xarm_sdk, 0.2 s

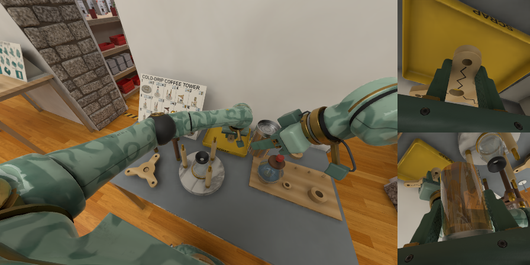R 443 -47 1067, 30 49 -82, -85 52 0, 56. L 636 47 849, 36 9 -93, -20 98 1, 33. Base. Head 22 46. Camera 151 30 1349, 64 26 -72, 37 -93 0
right.set_servo_cartesian([442.7, -47.0, 1067.4, -180.0, 35.3, -121.4])
right.set_gripper_position(435)
left.set_servo_cartesian([635.7, 47.4, 849.2, 179.2, 21.5, -168.6])
left.set_gripper_position(254)
base.move(0.0, 0.0, 0.0)
head.move(22.0, 46.0)

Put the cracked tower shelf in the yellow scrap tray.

right.set_servo_cartesian([442.4, -47.1, 1068.1, -180.0, 35.4, -121.4])
right.set_gripper_position(340)
left.set_servo_cartesian([635.5, 47.6, 820.6, 179.3, 21.5, -165.9])
left.set_gripper_position(151)
